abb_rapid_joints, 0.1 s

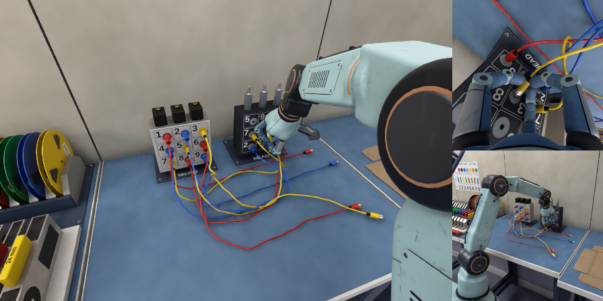R joints 16 10 91 15 43 -132, 570 -120 79, 43 1 -90, -28 95 -12, 8, tips 0 -14 134, 8 8 132, -5 10 131. Torso joints 107. Base. Head -18 38. Camera 76 183 488, 75 -24 -62, -31 -95 0
MoveAbsJ [15.9,10.0,90.7,15.2,43.5,-131.6], vmax, fine, tool0;
g_MoveTo 8.1;
Set_thumb [0.0,-14.3,133.7];
Set_index [7.7,7.8,131.7];
Set_middle [-5.3,9.6,131.0];
Set_torso [107.1];
Set_base [0.0,0.0,0.0];
Set_head [-18.0,38.0];

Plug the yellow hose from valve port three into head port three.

MoveAbsJ [16.1,8.9,92.3,16.9,41.1,-131.6], vmax, fine, tool0;
g_MoveTo 0.0;
Set_thumb [0.0,-3.6,126.9];
Set_index [1.4,1.0,126.6];
Set_middle [-1.8,1.4,126.1];
Set_base [0.2,0.0,0.0];
